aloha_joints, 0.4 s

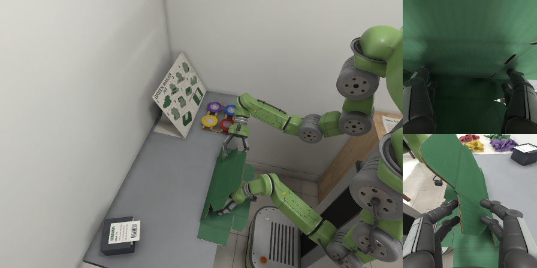R joints 17 -22 52 67 106 -136 47, 424 -95 120, 2 82 -58, 100 -1 1, 39, tips 18 -28 146, 18 27 147, -18 29 147, -18 -28 147. L joints -34 -25 14 105 -7 -70 -30, 446 63 24, 68 0 -73, -1 100 -1, 126, tips 15 77 145, 18 -79 145, -18 -74 146, -18 74 146. Torso joints 761. Base. Camera 401 540 1016, 17 -62 -77, -97 -25 -1
[-0.594, -0.440, 0.246, 1.834, -0.121, -1.215, -0.515, 1.00, 0.015, 0.077, 0.145, 0.018, -0.079, 0.145, -0.018, -0.074, 0.146, -0.018, 0.074, 0.146, 0.291, -0.390, 0.909, 1.172, 1.857, -2.374, 0.827, 0.31, 0.018, -0.028, 0.146, 0.018, 0.027, 0.147, -0.018, 0.029, 0.147, -0.018, -0.028, 0.147, 0.761, 0.000, 0.000, 0.000]

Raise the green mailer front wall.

[-0.650, -0.454, 0.173, 1.802, -0.370, -1.016, -0.405, 0.98, 0.018, 0.066, 0.149, 0.018, -0.066, 0.150, -0.018, -0.074, 0.146, -0.018, 0.074, 0.146, 0.303, -0.438, 0.911, 1.197, 1.858, -2.381, 0.812, 0.31, 0.018, -0.028, 0.147, 0.018, 0.027, 0.147, -0.018, 0.025, 0.146, -0.018, -0.028, 0.147, 0.760, 0.000, 0.000, 0.000]
